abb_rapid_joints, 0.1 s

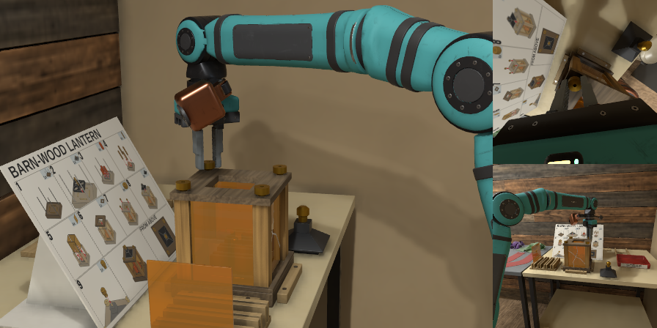R joints 22 14 77 0 88 -161, 752 -277 205, 0 0 -100, -66 -75 0, 23. Camera 160 847 518, 40 -88 -24, -91 -41 -2
MoveAbsJ [21.9,14.4,77.4,0.1,87.9,-160.6], vmax, fine, tool0;
g_MoveTo 23.0;

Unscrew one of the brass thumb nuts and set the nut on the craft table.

MoveAbsJ [21.9,14.4,77.4,0.1,88.0,-159.6], vmax, fine, tool0;
g_MoveTo 13.0;
